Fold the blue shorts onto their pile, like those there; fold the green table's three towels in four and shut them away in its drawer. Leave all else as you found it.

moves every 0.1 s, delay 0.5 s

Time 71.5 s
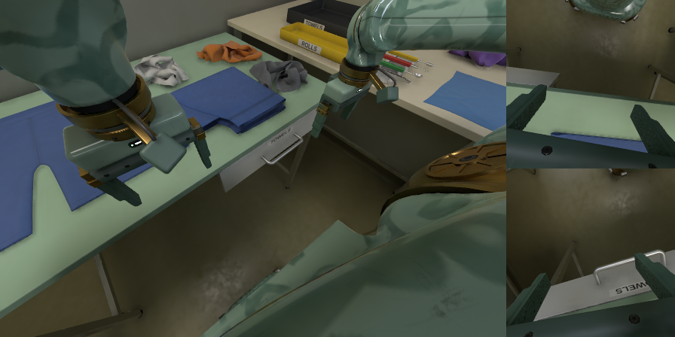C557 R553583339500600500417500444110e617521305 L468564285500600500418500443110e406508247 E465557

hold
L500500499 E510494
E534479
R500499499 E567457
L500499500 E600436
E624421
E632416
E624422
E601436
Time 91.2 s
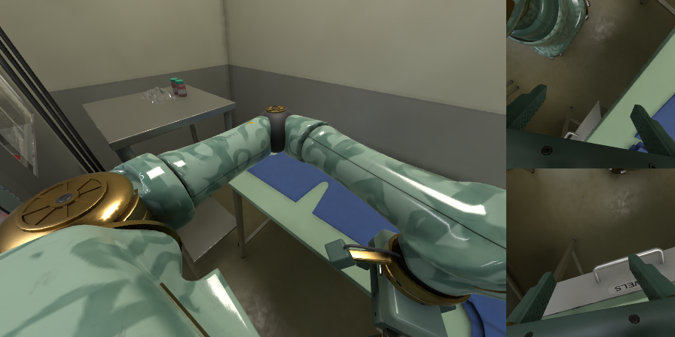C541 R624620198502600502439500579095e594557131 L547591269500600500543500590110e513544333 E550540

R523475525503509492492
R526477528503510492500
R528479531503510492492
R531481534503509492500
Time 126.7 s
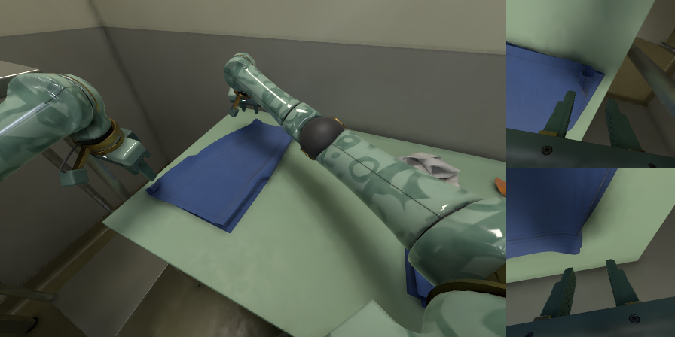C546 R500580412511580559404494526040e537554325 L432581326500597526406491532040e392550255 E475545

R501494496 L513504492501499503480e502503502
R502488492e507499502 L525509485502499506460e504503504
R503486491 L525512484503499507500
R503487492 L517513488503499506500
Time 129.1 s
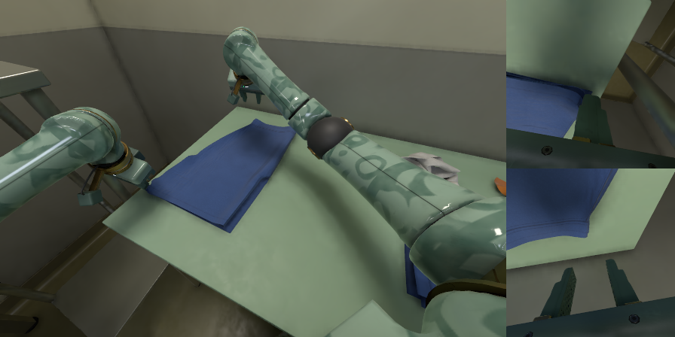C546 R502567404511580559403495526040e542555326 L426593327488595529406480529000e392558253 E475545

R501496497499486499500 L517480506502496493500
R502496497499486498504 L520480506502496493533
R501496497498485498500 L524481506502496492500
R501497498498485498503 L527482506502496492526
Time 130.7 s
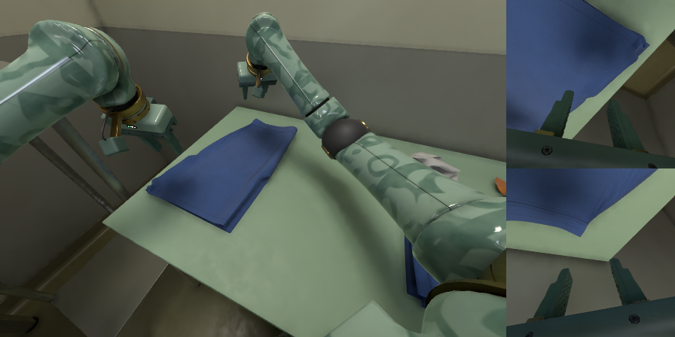C546 R502562400490582556401500483050e551556327 L449568334506594533402500518044e402542264 E475545

B504510438
B504511431
B505512427
B505513422
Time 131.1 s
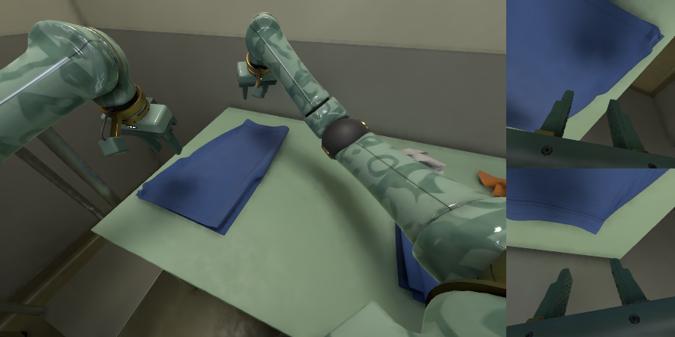C546 R503562400490582556401500483050e549556327 L449568334506594533402500518044e401542262 E475545

B505513422
B505512422
B505512425
B504511430
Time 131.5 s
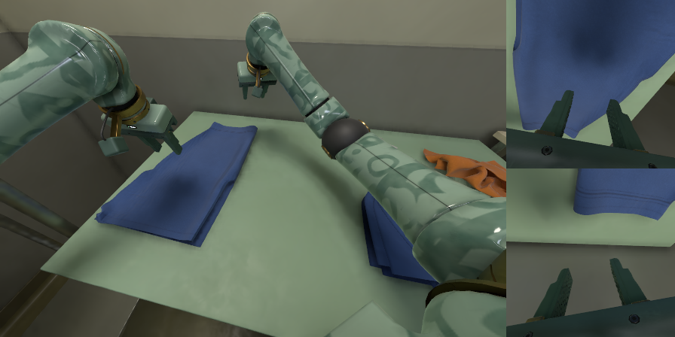C546 R503562400490582556401500483050e551556327 L449568334506594533402500518044e402542264 E475545

B504510438
L500499499 B503509448
B503507457
B502505469
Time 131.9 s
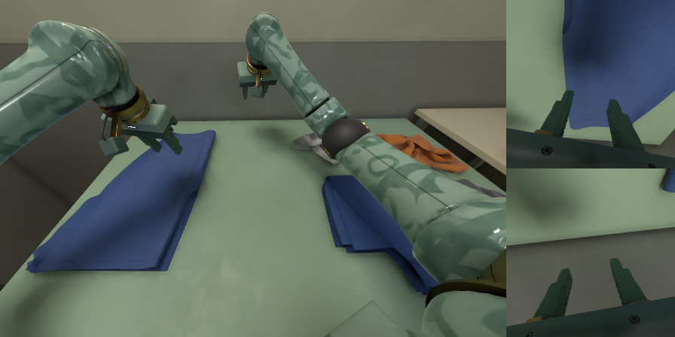C546 R502562400490582556401500483050e551556327 L449568334506594533402500518044e402542264 E475545

B501503482
B501503492
B503511496
B506525493
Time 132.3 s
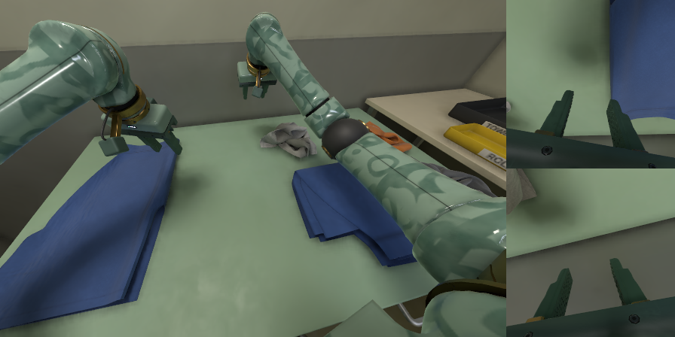C546 R502562400490582556401500483050e549556327 L449568334506594533402500518044e401542262 E475545

B509538489
B511544487
B511544487
B509536489
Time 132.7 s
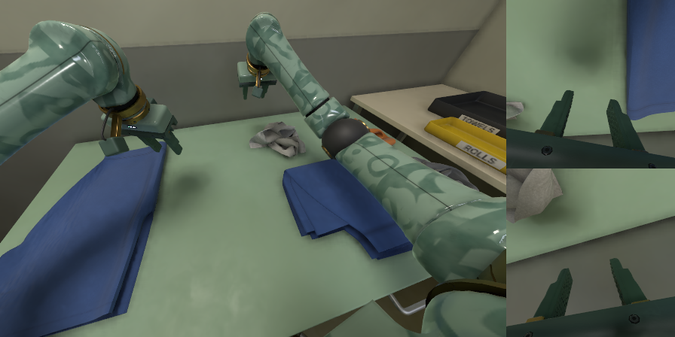C546 R502562400490582556401500483050e551556327 L449568334506594533402500518044e402542264 E475545

B506522493
hold
hold
hold
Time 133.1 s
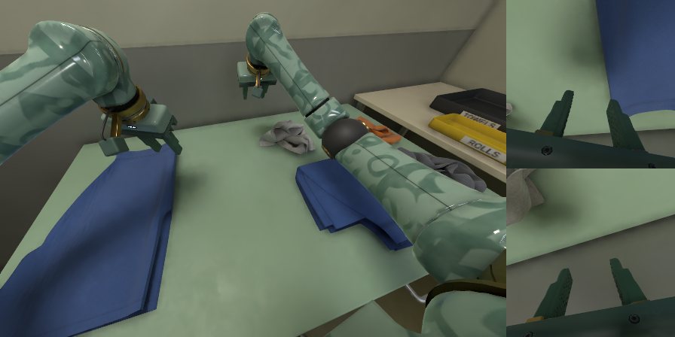C546 R503562400490582556401500483050e551556327 L449568334506594533402500518044e402542264 E475545

R500499499
hold
hold
hold
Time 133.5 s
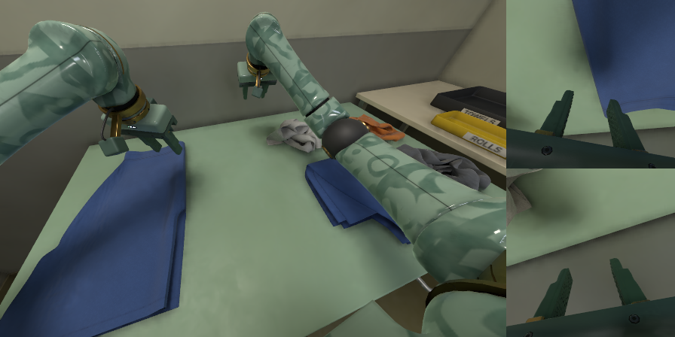C546 R503562400490582556401500483050e551556327 L449568334506594533402500518044e402542264 E475545

E505499
E526495
E556489
E582484
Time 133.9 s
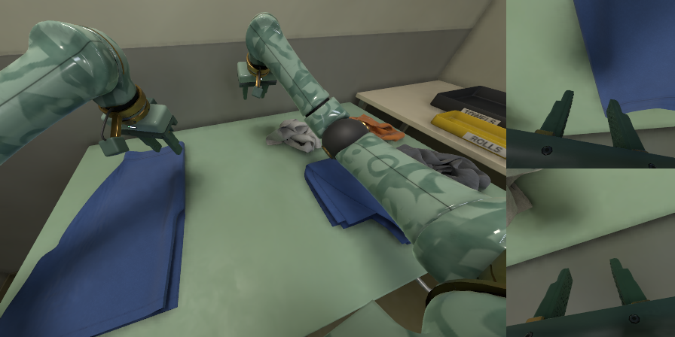C546 R503562400490582556401500483050e551556327 L449568334506594533402500518044e402542264 E475545

E589482
E573486
hold
hold
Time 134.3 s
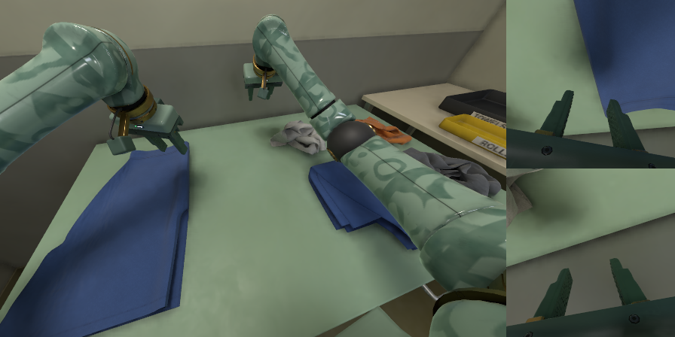C545 R518562399495582557400500492050e559557322 L459568338509594533404500526044e405542273 E480544

hold
hold
hold
hold
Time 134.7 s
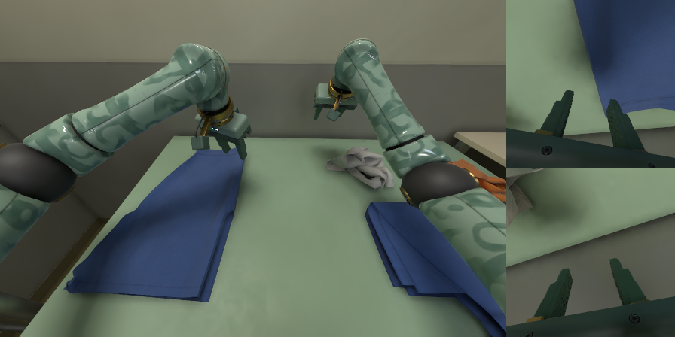C541 R567563386513582556402500522050e584558299 L493570345518594529416500554044e422544299 E498540

hold
R476501499500493500500 L485500511501502499500
R452503499500486500500 L470500524502505498503
R441505499500483500500 L463501529503506497500
R445506499500483500503 L466502527503505497503
R449506499500484500500 L470502525503505497500
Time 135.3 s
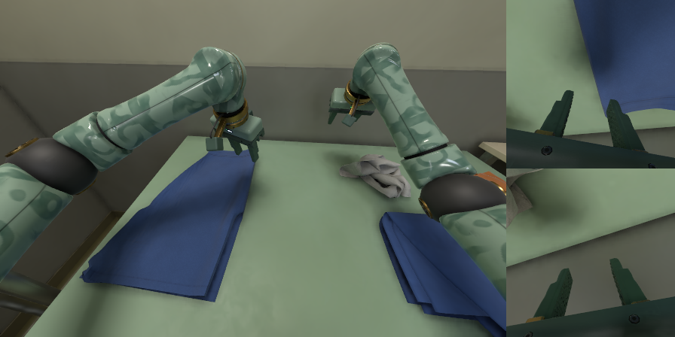C541 R574563383515582555403500526050e586558296 L498570345519594528418500558044e425544302 E500540

R451506499500483500500 L470503525503506497500
R453507499500483500500 L472504524503506498500
R456508499500483501500 L474504523504505498504
R460508499500484501500 L478505521504505497500
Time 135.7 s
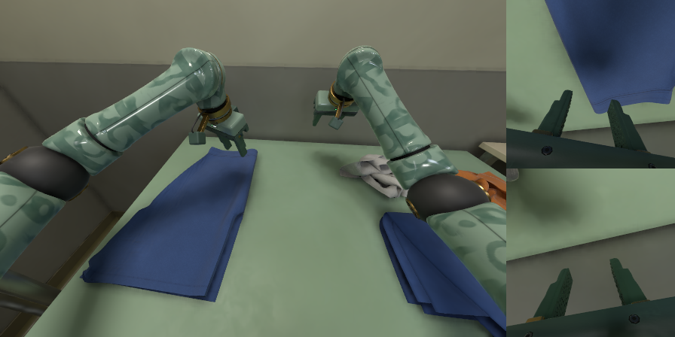C541 R558565383506582557401500510050e581560297 L488570354524593529422501562047e420547300 E500540

R462509499500483500503 L479505521503505497500
R464510499500483500500 L481506519503505498500
R468509499500483500500 L485506518503505498503
R471509499501483500500 L488507517503506497500
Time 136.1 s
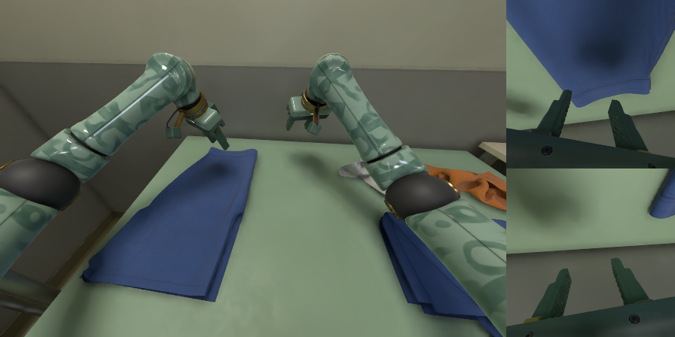C541 R537568383492582556401501485053e572561299 L475572365530591530427501569049e415551299 E500540

R473510500501483501500 L491507516503506497500
R477511501500484501500 L494507514504505498500
R480510501500485500500 L497507513503505498500
R482511500500490500500 L499508512502503498500
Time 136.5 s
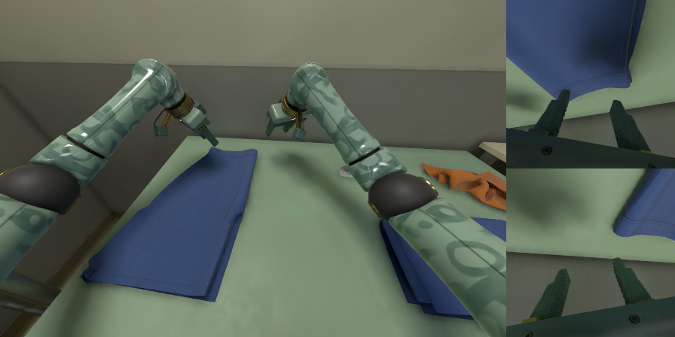C541 R520572383478582552408500462056e565561299 L466574374536588531433501574053e414554298 E500540

R484513500 L501510511501501499503
R486514500 L501512510
R489514501 L501514509
R490515500 L501516508
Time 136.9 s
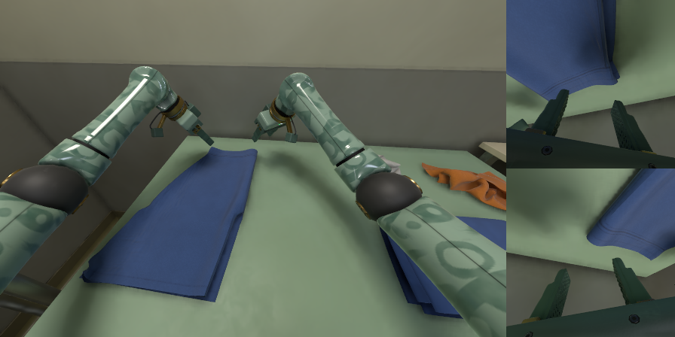C541 R507578384464582545422500438056e557560300 L462578382543585532440500580056e418554299 E500540

R492515500 L501516507
R496509500 L500509504
hold
R500499499
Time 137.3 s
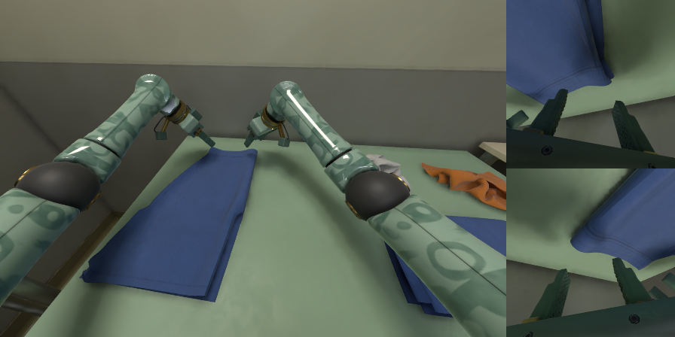C541 R501584385462582542426500433056e553560299 L462583387545584531442501582059e424554301 E500540

hold
R501500499500500500505 L500500500
R503501498 L503502501
R505503497 L506504501501499501503
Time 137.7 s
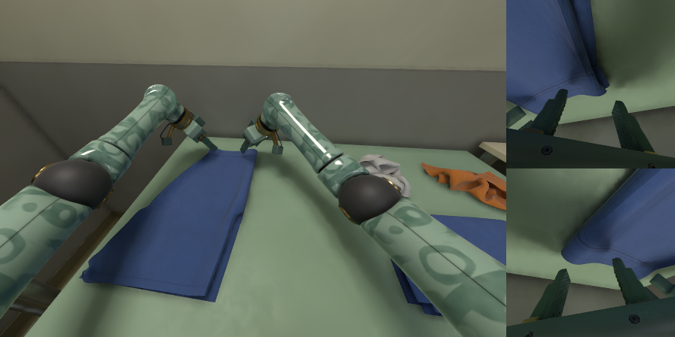C541 R498589385462582543425500433056e551562299 L463589389545584531442501582059e427554301 E500540

R505504498500500500503 L506505501
R504505498 L504506500
R502505499 L502507500
R501507499 L501507499
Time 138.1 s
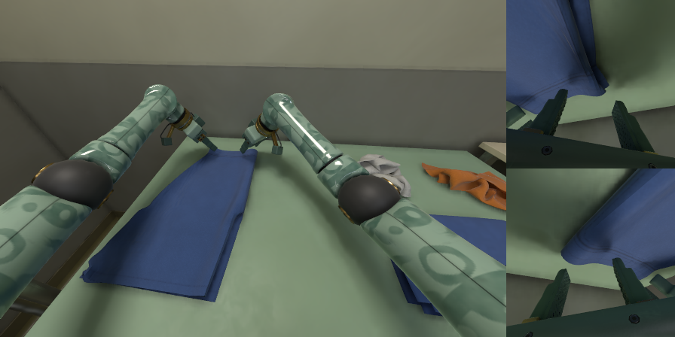C541 R498589385462582543425500433061e551562299 L462589390545584531442500581059e427554301 E500540

R500508499 L501507499
R500509499 L500507499
R500509499 L500508499
R500509499 L500507500
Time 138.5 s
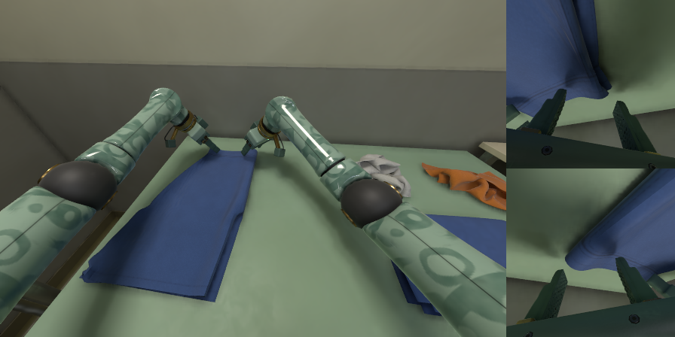C541 R500591384462582543425500433064e553564299 L464592390544584532441499581062e428555301 E500540

R500506499 L500504500
hold
R500501500
hold
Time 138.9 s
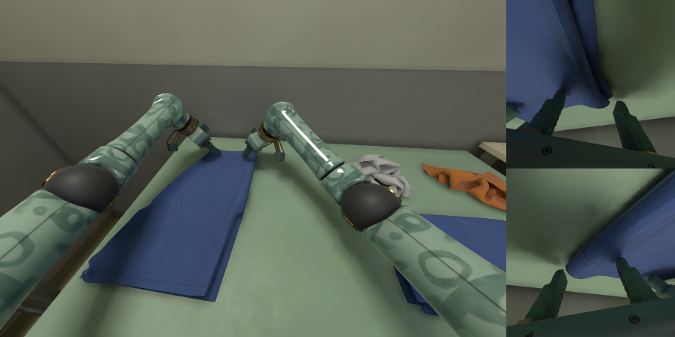C541 R500595384462582543425500433064e554567298 L465595390544584532441499581062e428557301 E500540

hold
R500501500501500500495 L499501500500500500495
hold
R501501500500501499497 L499501500500500500497
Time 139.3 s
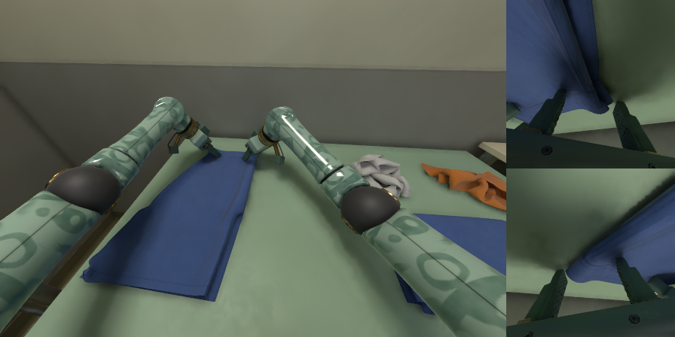C541 R500597384462582543425500433064e554567298 L465597390544584533441499581062e429557301 E500540

hold
R501501500500500499500 L499501500
hold
R501501500500500499495 L499501500500500501495
hold
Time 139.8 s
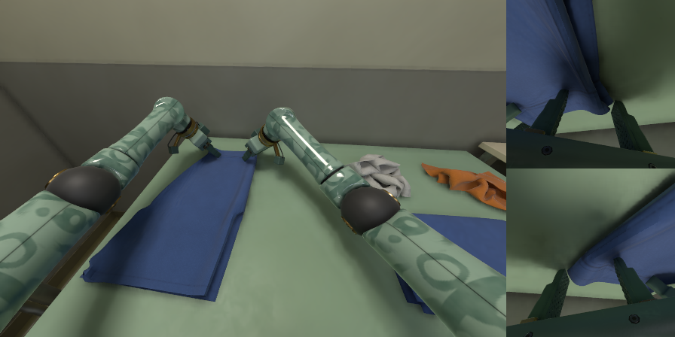C541 R500597384461581543425500433056e554568298 L465597390544584532441500581054e429557301 E500540

R501501501500500499497 L499501500500500501497
hold
R502501500
hold
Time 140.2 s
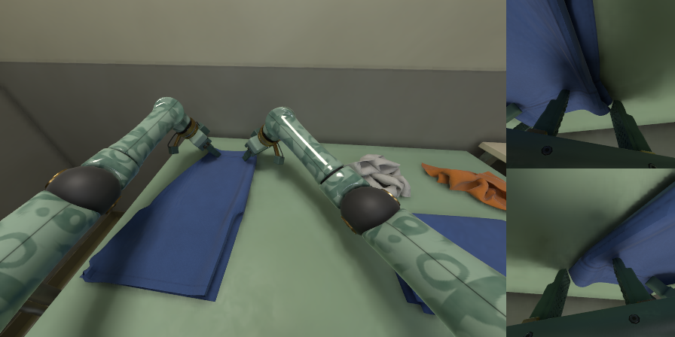C541 R500597384461582543425500434051e554568298 L465597390545584532441500581049e429557301 E500540

R502501500500500500495 L499501500500500500495
hold
R501502501500500499497 L499501500500500501497
hold
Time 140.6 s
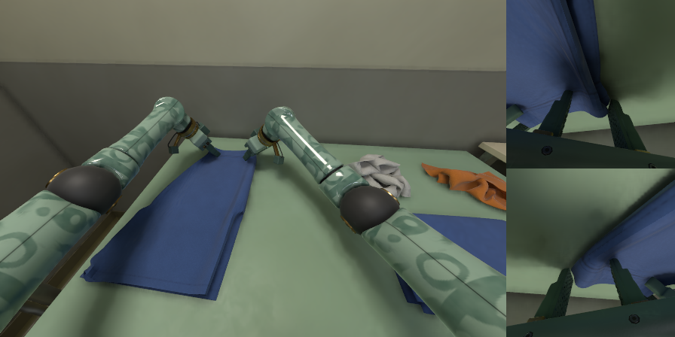C541 R500597384462582543425500434049e553567298 L465597390544584532441500581046e429557301 E500540

R502501500
hold
R502502500500500499495 L498501500501499501495
hold
